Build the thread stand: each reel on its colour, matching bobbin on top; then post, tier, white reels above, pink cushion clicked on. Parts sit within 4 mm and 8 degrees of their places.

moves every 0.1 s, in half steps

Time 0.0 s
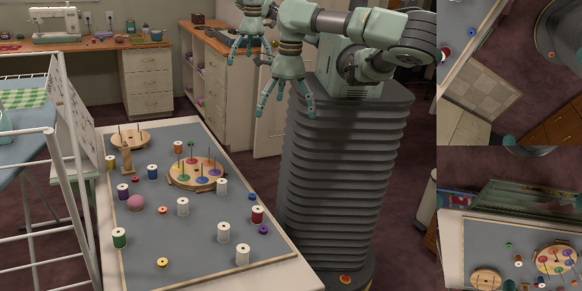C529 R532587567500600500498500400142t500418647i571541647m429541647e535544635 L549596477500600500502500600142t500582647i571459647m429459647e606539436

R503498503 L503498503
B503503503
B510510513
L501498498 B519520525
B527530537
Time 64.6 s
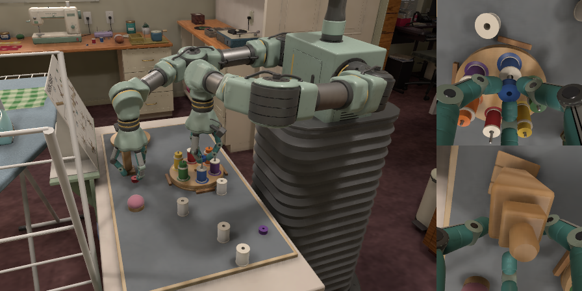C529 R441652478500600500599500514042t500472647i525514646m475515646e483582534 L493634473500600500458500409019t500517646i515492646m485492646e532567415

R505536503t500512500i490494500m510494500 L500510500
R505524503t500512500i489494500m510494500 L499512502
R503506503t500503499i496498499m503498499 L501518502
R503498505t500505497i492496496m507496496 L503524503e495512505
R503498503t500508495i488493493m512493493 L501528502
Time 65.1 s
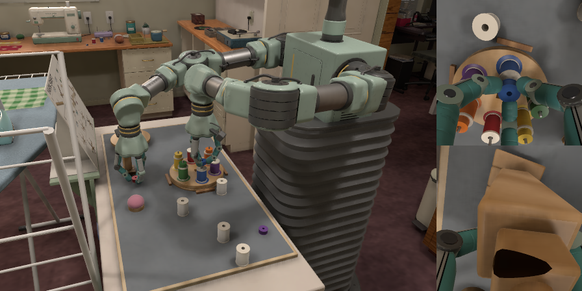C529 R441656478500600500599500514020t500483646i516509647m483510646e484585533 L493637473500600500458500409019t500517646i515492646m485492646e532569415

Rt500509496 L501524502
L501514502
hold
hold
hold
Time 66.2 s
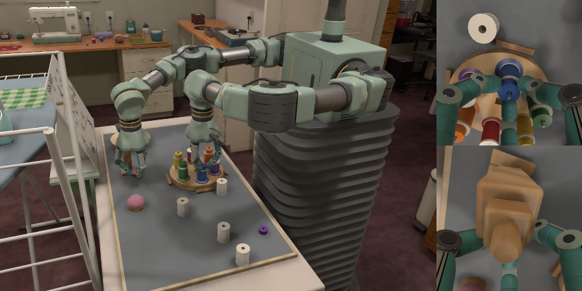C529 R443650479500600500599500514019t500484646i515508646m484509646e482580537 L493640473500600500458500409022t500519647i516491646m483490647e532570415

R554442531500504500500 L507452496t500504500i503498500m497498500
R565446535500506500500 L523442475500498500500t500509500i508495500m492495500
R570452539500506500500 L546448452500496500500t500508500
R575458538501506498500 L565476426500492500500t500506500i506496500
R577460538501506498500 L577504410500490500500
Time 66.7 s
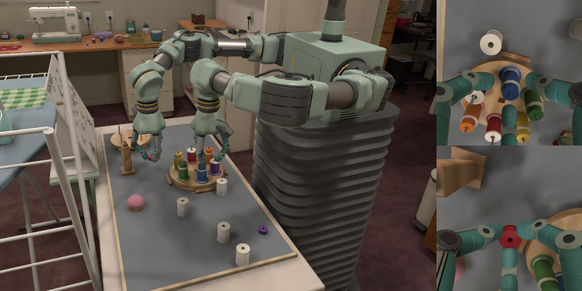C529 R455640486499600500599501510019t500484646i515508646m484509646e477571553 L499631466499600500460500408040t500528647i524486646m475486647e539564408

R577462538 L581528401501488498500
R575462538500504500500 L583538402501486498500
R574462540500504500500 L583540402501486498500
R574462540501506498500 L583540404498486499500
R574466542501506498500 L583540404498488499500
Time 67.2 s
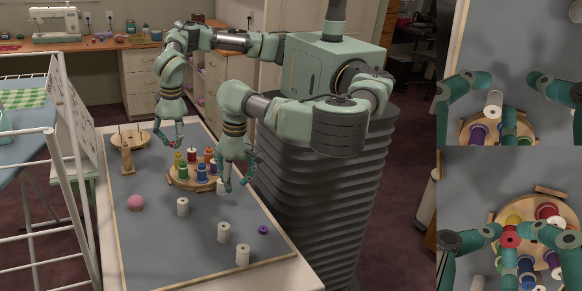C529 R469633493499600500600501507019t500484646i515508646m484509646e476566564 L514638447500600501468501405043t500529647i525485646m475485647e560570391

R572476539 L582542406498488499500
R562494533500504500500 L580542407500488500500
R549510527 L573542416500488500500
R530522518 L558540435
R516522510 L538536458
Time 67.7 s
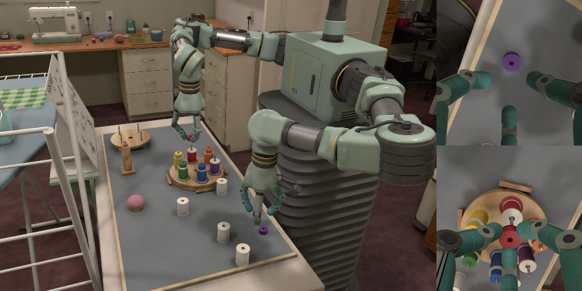C529 R483631500499600500600501504019t500484646i515508646m484509646e476566570 L532648426500600501477501403043t500529647i525485646m475485647e585576381

R505514505501500498500 L520522480498498499500
L508510494
hold
hold
hold
hold
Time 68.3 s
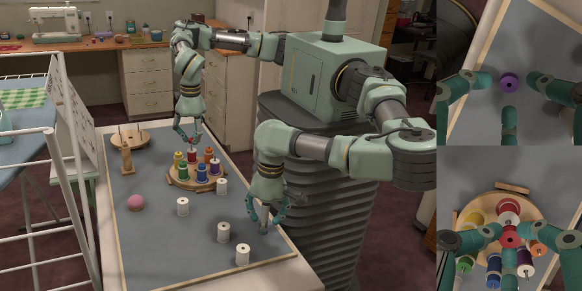C529 R484633500500600500600500504019t500484646i515508646m484509646e476567570 L534651423500600500478500402043t500529647i525485646m475485647e589578380

hold
R499498502i489495495m510492495
hold
R499498502
hold
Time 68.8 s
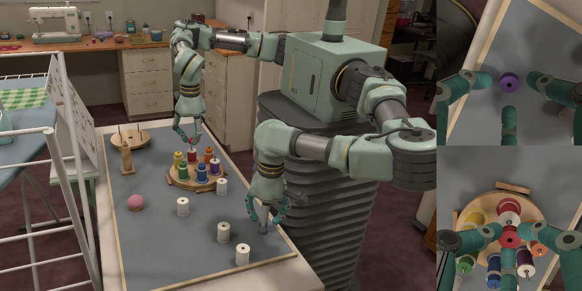C529 R483633500500600500600500504019t500484646i515509646m483508646e476567570 L534651423500600500478500402043t500529647i525485646m475485647e589578380

hold
R499502504i491493495m512494494 L501514502t500492500i494504501m508505500e491504502
R499506504 L501530502t500488500i491506501m511506500e487510503
R497512503 L501534502t500488500i490506500m511506500e487512503
R499514502 L501522502t500494500i494503499m505503499
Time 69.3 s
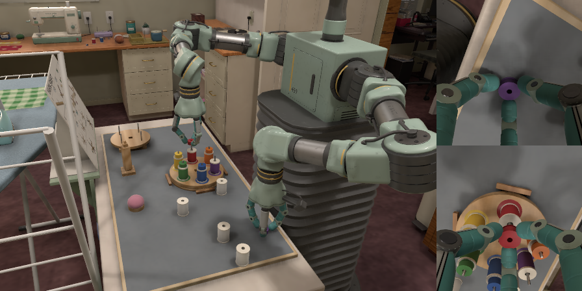C529 R483635500500600500600500504019t500484646i515508646m484509646e476568570 L534656423500600500478500403022t500518647i517490647m484490647e588579381

R501520502 L499506502t500496498i494503497m506504497
R503524503 L501496502t500494496i491505495m509506495
R501526502 Lt500491496i488507494m512508494
R501522502 Lm512507494
R501512502 Li489506495
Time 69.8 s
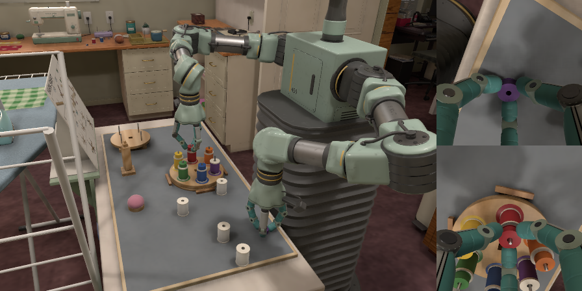C529 R483640500500600500600500504019t500484646i515508646m484509646e475571570 L534656423500600500478500402019t500517646i516492646m485492646e588579381

Lt500492496i489505495
R501500502
hold
hold
R501498504t500507497i492496496m508495496 L497478510
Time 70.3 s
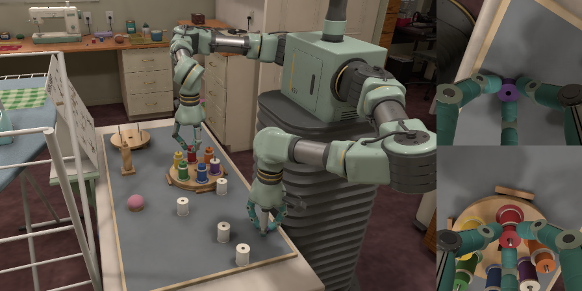C529 R483640500500600500600500504019t500484646i515508646m484509646e475572569 L534656423500600500478500402019t500517646i516492646m485492646e588579381

R501496504t500502499i497499499m503498499 L490460522
Rt500499500i501500500m499500500 L475444549
R499494502t500498500i502501500m498501500 L463444577
R492476500t500497500i503501500m497502500 L452448599
R476458498t500496500i503502500m497502500 L447454610e376474546
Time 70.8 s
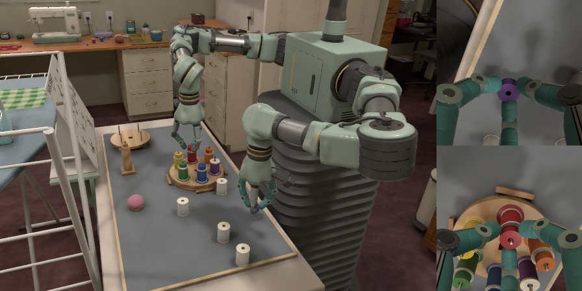C529 R482640500500600501600500504024t500481646i518510646m482510646e475571570 L529647433500600500478500402019t500517646i516492646m485492646e576575384

R442444491498492501500t500487500i510506500m489506500 L444458614
R411444483498482501500t500486500i511507500m489506500 L443460615
R386450479500470500500m492505500 L445462616
R374458476500460500500 L445462616
R370462475500456500500 L444464614
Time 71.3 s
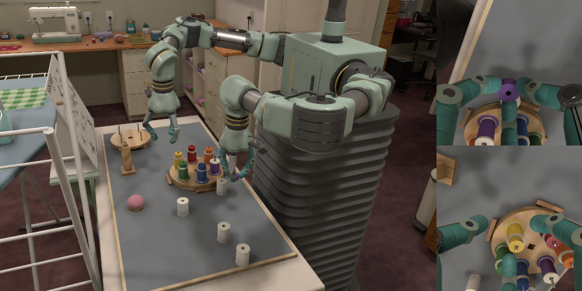C529 R461629496501600500598499521051t500466646i529517646m471517646e477564565 L515638460500600500478500402019t500517646i516492646m485492646e550571397

R370464475499454502500 L444464614
R379468479499458502500 L450466605
R389476482499462502500 L454470598
R411488483498470501500 L462480581
R435504487499480502500 L471494563
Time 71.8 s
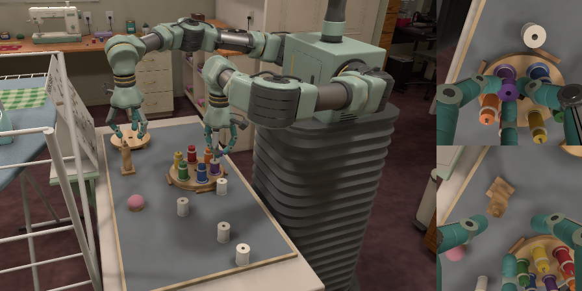C529 R437624491501600500588499547052t500466646i530517646m471517646e480562548 L504632480500600500478500402019t500517646i516492646m485492646e532567415

R460512494 L481504541
hold
R496502501
R503498503499500502500
hold
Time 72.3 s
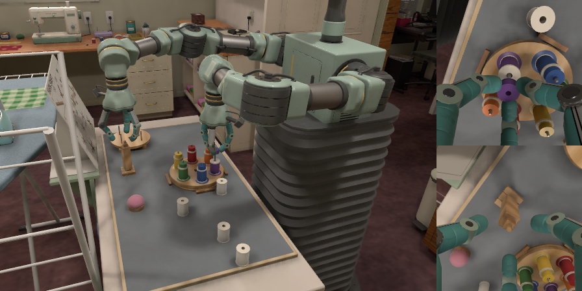C529 R433626490500600500587499550052t500466646i530517646m471517646e482565542 L502633484500600500478500402019t500517646i516492646m485492646e529568420

hold
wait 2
R506500502
L502498499
hold
hold
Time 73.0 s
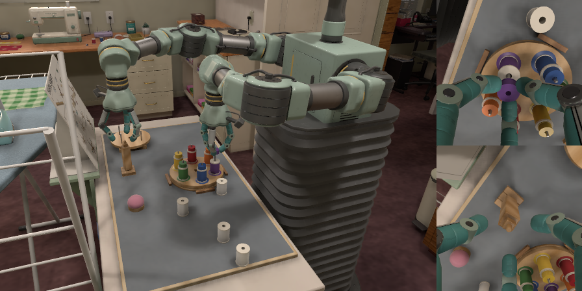C529 R433626490500600500587500550052t500466646i530517646m471517646e481565542 L502633484500600500478500402019t500517646i516492646m485492646e529568419

hold
R505526503t500503500i497498500m503498500 L501502502
R503552503500498500500t500511500i490494500m510494500 L501508502
R503572503t500511500 L501512502
R503568503t500511500i490494500m510494500 L501514502
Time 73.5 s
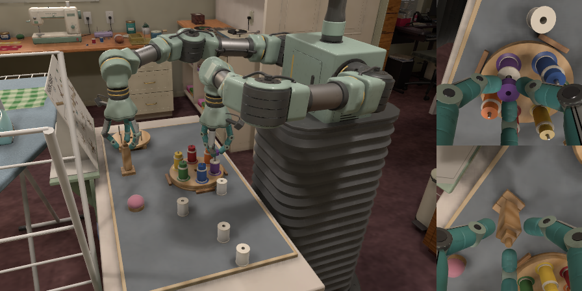C529 R433635490500600500586500550033t500476646i522512646m479512646e481569542 L502635484500600500478500402019t500517646i516492646m485492646e529569419

R506546502t500511500i490494500m510494500 L502520501
Rt500501500i498499500m502499500 L504526501i488504495
Rt500502498i495498497m505497497 L504526501
Rt500504496i490495494m510495494 L502522501
R503500503t500507497i489494494m512494494 L501514502
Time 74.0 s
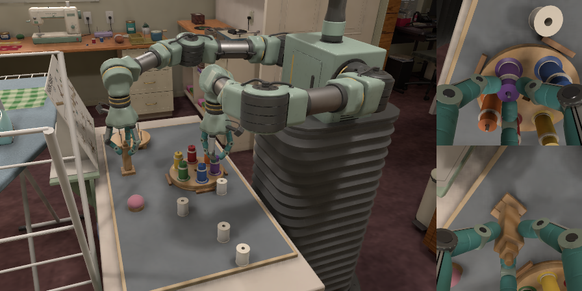C529 R433639490500600500586500550023t500481645i518509646m483509646e480573543 L502640484500600500478500402019t500516646i516491646m485492646e528573419

Rm511495495
Ri489496495
hold
L502500501
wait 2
R504476501 L502498501t500496498i494503497m506503497
R506452502 L502496501t500501500i499500500m501500500
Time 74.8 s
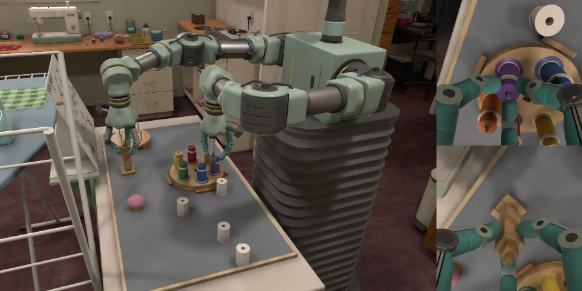C529 R433639490500600500586500550022t500482645i517509645m483508646e480573543 L502640484500600500478500402019t500516646i516491646m485492646e528573419

R516426502 Lt500501500i501499500m499499500
R533412500500502500500 L502492501t500503500i502498500m498499500
R560416499500506500500 L504472499t500503500i503498500m497498500
R585426497500508500500 L503450495t500508500i507496500m492496500
R609444495501510498500 L506434470500502500500t500513500i511494500m488493500
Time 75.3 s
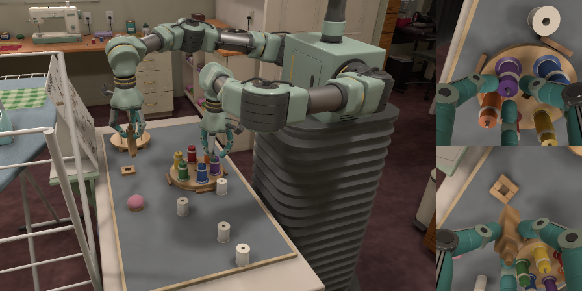C529 R441623489500600500588500548022t500482645i517509645m483508646e480561549 L502637483500600500478500402028t500522646i520489646m481489646e529571419

R621458494501510498500 L507436440500504500500
R628468494501510496500 L511460404500506500500t500507500
R628472492501510496500 L513488379500508500500
R631474490501510496500m511497495e499490512 L516512368500510500500t500501501
R626476491501510496500 L515522363500510500500t500501501
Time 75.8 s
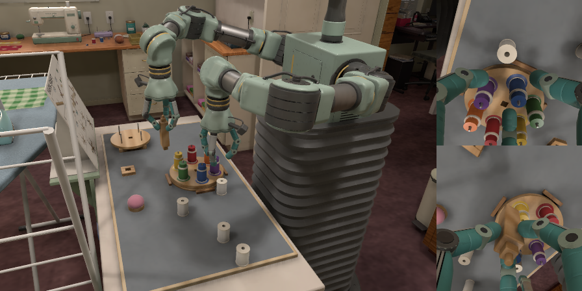C529 R467616488501600500591499542022t500482645i517509645m483509646e480554557 L504630464500600500473500404051t500533646i529483646m471484646e542566405

R619488494501508496500 L514526365500510500500
R606506497501508498500 L514528365498510499500
R579534498501506498500 L514528367498510499500
R550556498501506498500 L514528367498510499500
R523574500501506498500 L513528371500508500500
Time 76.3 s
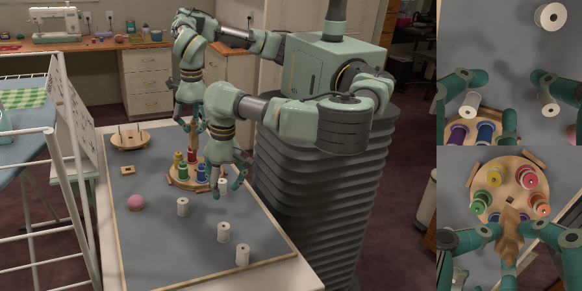C529 R487619486502600501593497537021t500482645i517509645m483509646e479556556 L507637435500600500466500406051t500534647i529483646m471483646e561569391

R508578502501506498500 L513530379500508500500e566508468
R503568503 L512532406e545514479
R501550504i489497495 L508530438498504501500e526512488
R501526504 L506520470
R501512504
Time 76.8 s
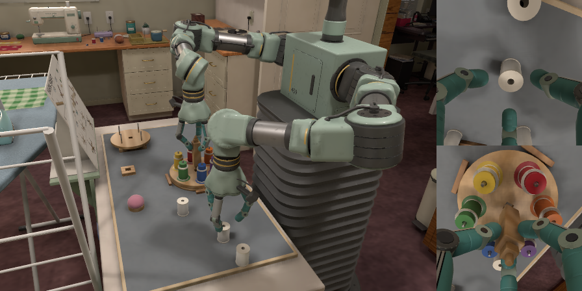C529 R488632486503600501594496534021t500482645i517509645m483509646e478566555 L509644416500600501463501407051t500534647i529483646m471483646e571571386

hold
hold
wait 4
R499496504 L501496504
hold
L501496504
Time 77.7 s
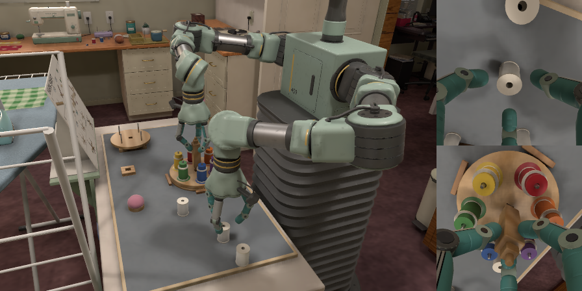C529 R488633486503600501594497534021t500482645i517509645m483509646e478566555 L509644416500600500463500407051t500534647i529483646m471483646e571571386

hold
hold
R503498503499500504500
R505500505497500505500
R505500505497500505500
R503500505
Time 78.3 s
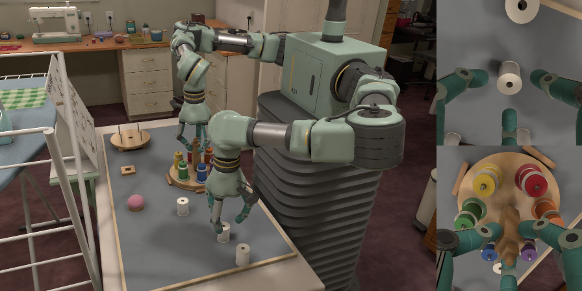C529 R488633486501600500594499534021t500482645i517509645m483509646e477566556 L509644416500600500463500407051t500534647i529483646m471483646e571571386

R501504502499500502500
R501506502
R502510501
R501510502
R503508503t500505497i488497495
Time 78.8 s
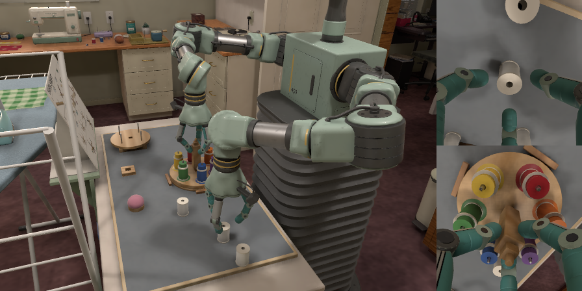C529 R488635486500600500594500534021t500483645i517509645m483509645e477567556 L509644416500600500463500407051t500534647i529483646m471483646e571571386

hold
hold
hold
R499498502t500503499i492498497m509497497
Rt500501500i497499499m503499499
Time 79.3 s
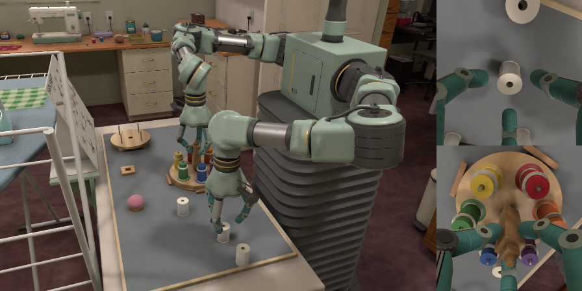C529 R488635486500600500594500534021t500483644i517510645m483509645e477567556 L509644416500600500463500407051t500534647i529483646m471483646e571571386

Rt500499500i501500500m499500500
R501498504t500498500i502501500m498501500
Rt500497500i503502500m497502500
Rt500496500i503502500m497502500
hold
Rt500496500i502502500m498502500
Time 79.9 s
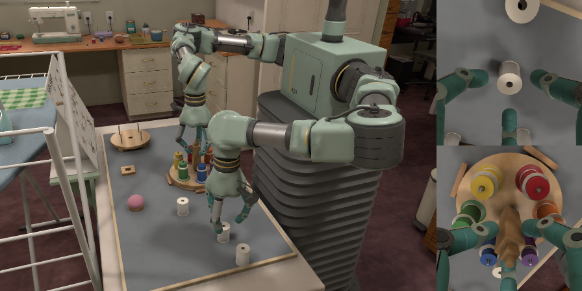C529 R488635487500600500594500534031t500478645i521512646m479511646e477567556 L509644416500600500463500407051t500534647i529483646m471483646e571571386

Rt500496501i502502500m498502500
Rt500496502i502501501m498502501
Rt500493503i506503502m495503502
Rt500473505i523513505m477513505
Rt500445498i549528498m452528498
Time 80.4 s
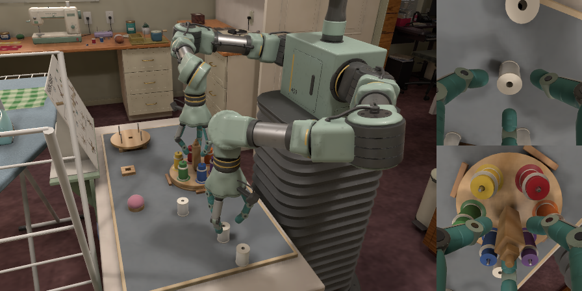C529 R488635487500600500594500534051t500466649i529517648m471516648e477567556 L509644416500600500463500407051t500534647i529483646m471483646e571571386

Rt500432485i561535485m439535485
Rt500445479i552530478m448530478
Rt500468481
hold
hold
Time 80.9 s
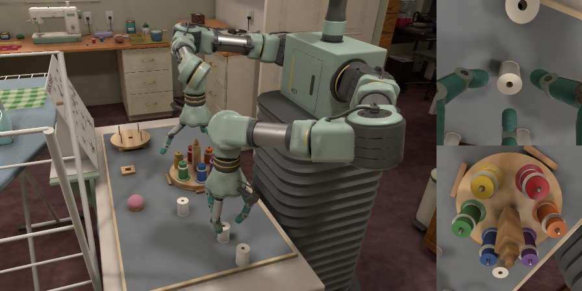C529 R488635487500600500594500534142t500397634i594554630m406554630e477567556 L509644416500600500463500407051t500534647i529483646m471483646e571571386

Rm498501498
hold
hold
R501510502500496500500t500508506i492495505m508496505
R503526503500492500500t500501500i499500500m501500501
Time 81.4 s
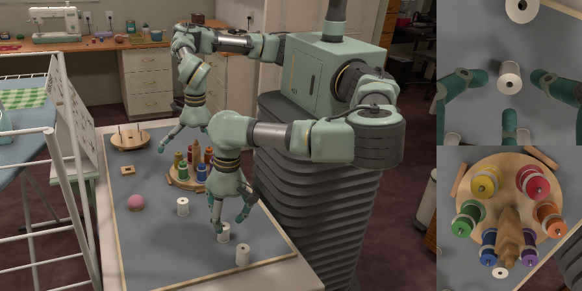C529 R488636487500600500594500535142t500395630i591553632m408553631e477567556 L509644416500600500463500407051t500534647i529483646m471483646e571571386

R503546503500488500500t500503502i496498503m504498504
R503556503499486502500t500505504i496498503m505497503
R501558504499488502500t500505504i495497503m508495505
R501550504499490502500t500504504m503498501
R501540502t500503503i497498502m503498502
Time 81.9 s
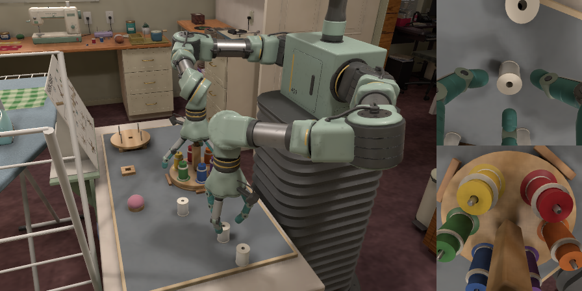C529 R488647487500600500590500543142t500399634i587550635m414550635e477574555 L509644416500600500463500407051t500534647i529483646m471483646e571571386

R501530502t500503503i497498502
R501526502t500501501i497498502m504498503
R501526502t500505502i492495505m509495505
R501530502t500502501i499499501m502499501
R501532502t500505503i495497503m505497503
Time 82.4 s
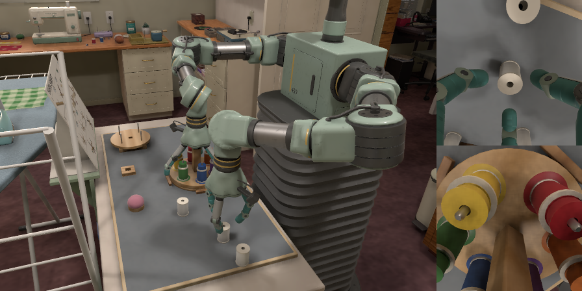C529 R488652486499600499590501544142t500404637i581547638m420546639e477578555 L509644416500600500463500407051t500534647i529483646m471483646e571571386

Rt500507504i492496504m507496504
R503524505t500498499i503502499m497502498
Rt500496498m494503496
R503522505m493504496
R502510507
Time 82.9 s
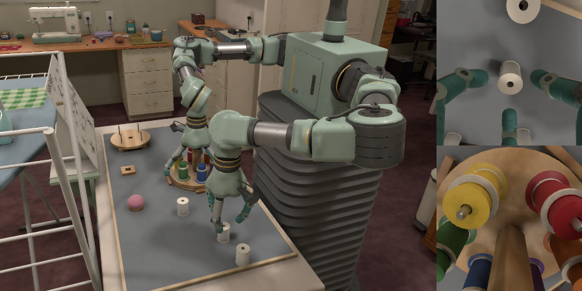C529 R488652486499600499590501543142t500403637i584548638m417548637e477578554 L509644416500600500463500407051t500534647i529483646m471483646e571571386

R502492507
R501464504
R501432504
R501406502
R505400503
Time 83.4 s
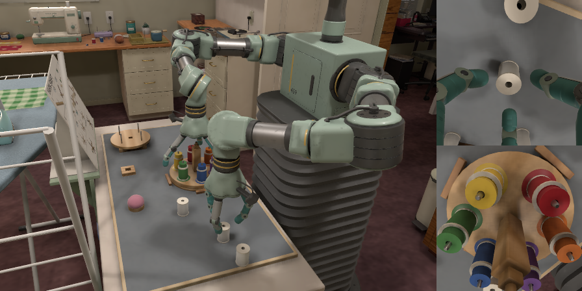C529 R488642486499600500590501543142t500403637i584549638m416548637e477572555 L509644416500600500463500407051t500534647i529483646m471483646e571571386

R505428503
hold
hold
hold
hold
